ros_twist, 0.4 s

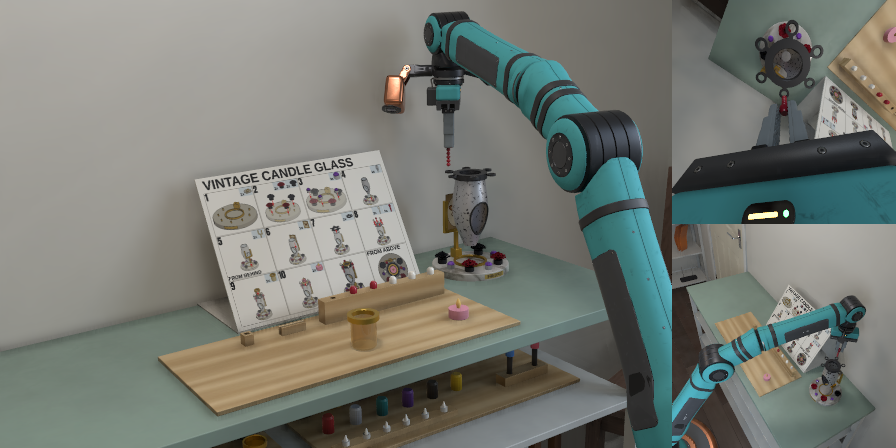R 900 -46 1079, 1 0 -100, -87 50 -1, 12. Camera -759 833 1424, 90 -34 -27, -36 -93 -4

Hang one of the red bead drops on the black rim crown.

twist: {linear: {x: -0.001, y: -0.001, z: -0.069}, angular: {x: 0.00, y: 0.00, z: 0.00}}
gripper: {position: 0.000}
